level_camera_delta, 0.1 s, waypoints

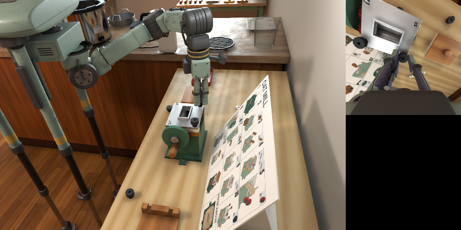R 46 475 721, 0 100 0, -12 0 99, 23. Base. Camera 645, -5 60 80, 100 9 0

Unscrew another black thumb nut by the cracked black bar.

R500500500500392500491 B500500500
